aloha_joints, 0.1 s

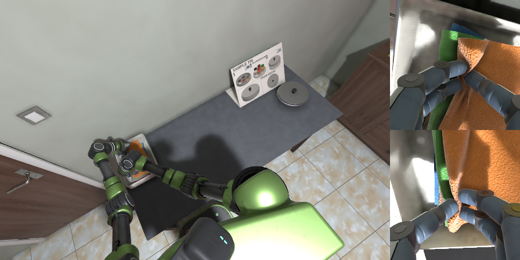R joints -36 33 66 30 -68 123, 584 202 861, 13 4 -99, -5 -100 -5, 0, tips 0 -5 144, 12 12 145, -12 10 147. L joints 5 42 51 43 -83 87, 750 198 863, 17 -3 -98, 12 -99 5, 0, tips 0 19 144, 12 4 145, -12 2 144. Torso joints 614. Base. Camera 74 -82 1980, 44 -15 -89, -50 -86 -10
[0.086, 0.730, 0.891, 0.751, -1.455, 1.518, 0.00, 0.000, 0.019, 0.144, 0.012, 0.004, 0.145, -0.012, 0.002, 0.144, -0.630, 0.580, 1.152, 0.529, -1.184, 2.142, 0.00, 0.000, -0.005, 0.144, 0.012, 0.012, 0.145, -0.012, 0.010, 0.147, 0.614, 0.000, 0.000, 0.000]

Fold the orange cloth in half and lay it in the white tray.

[0.088, 0.729, 0.888, 0.752, -1.451, 1.517, 0.00, 0.000, 0.005, 0.139, 0.012, 0.014, 0.139, -0.012, 0.011, 0.139, -0.632, 0.581, 1.145, 0.531, -1.177, 2.140, 0.00, 0.000, 0.012, 0.135, 0.012, 0.002, 0.142, -0.012, -0.006, 0.140, 0.614, 0.000, 0.000, 0.000]
